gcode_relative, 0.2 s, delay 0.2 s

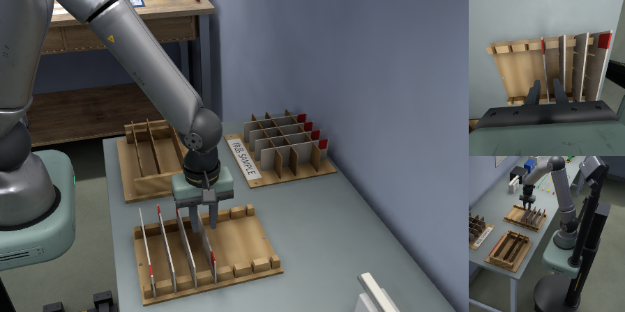R 405 -186 101, 0 1 -100, -100 0 0, 26. Base. Camera 274 -819 725, 24 78 -58, 96 -29 1

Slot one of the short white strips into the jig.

G91 G1 X0.2 Y-0.2 Z-1.1
